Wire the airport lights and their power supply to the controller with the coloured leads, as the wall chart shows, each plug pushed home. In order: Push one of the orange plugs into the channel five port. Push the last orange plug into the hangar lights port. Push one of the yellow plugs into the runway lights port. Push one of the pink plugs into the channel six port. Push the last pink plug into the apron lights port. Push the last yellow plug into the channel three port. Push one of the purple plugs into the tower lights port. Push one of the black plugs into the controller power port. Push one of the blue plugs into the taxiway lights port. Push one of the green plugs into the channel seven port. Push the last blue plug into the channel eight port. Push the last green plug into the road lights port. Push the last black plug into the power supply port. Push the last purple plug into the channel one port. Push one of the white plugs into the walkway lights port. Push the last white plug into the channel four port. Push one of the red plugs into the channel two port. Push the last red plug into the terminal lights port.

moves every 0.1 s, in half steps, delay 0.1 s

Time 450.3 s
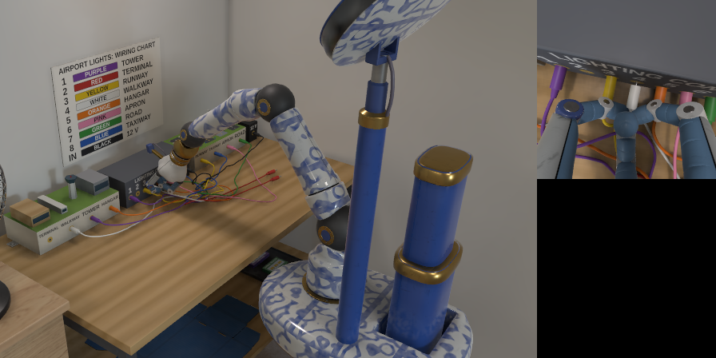C527 R427731672455586522574523563010t500494630i506511628m518489595e510636615

R483506512
R487506510i502498501
Rt500502499
R493506507
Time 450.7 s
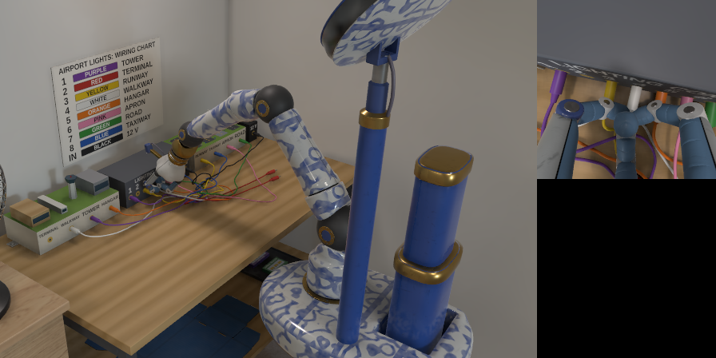C527 R426731672455586521574523564010t500495630i505512628m518489595e509637616

R499506504
R503504503
R506504500
R507504498
